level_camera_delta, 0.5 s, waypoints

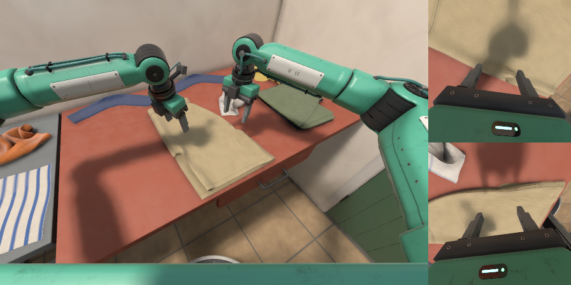R 75 387 481, -8 99 -9, 73 0 -69, 72. L -124 385 431, 10 99 13, 76 1 -65, 73. Base. Head 0 48. Camera 1311, 0 75 67, 100 0 0

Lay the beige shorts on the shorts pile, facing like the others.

R476530516497528502503 L502528477498531502500 B500500500 E500500
